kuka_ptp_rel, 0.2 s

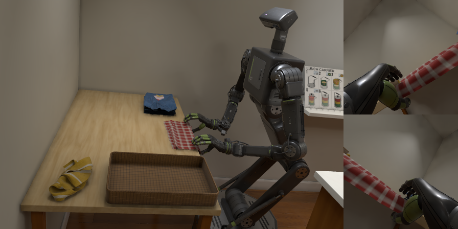R joints -5 31 -61 97 -97 -67 118, 375 -130 -3, 86 -1 -51, 51 1 86, 61, tips 15 9 124, 21 85 125, 4 85 125, -12 85 121, -28 87 109. L joints -12 26 -50 95 -107 -58 122, 378 125 -3, 87 0 -50, -50 1 -87, 60, tips 15 -9 124, 21 -84 125, 4 -85 126, -12 -85 122, -28 -87 109. Torso joints 443. Base. Camera 773 1466 722, -16 -91 -38, -98 12 13

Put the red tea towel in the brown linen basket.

R: PTP_REL {A1 0.35, A2 -0.11, A3 0.17, A4 -0.25, A5 0.22, A6 0.32, A7 0.05}
R: GRIP(61.0)
L: PTP_REL {A1 0.46, A2 -0.17, A3 0.10, A4 -0.39, A5 0.19, A6 0.27, A7 0.09}
L: GRIP(60.4)
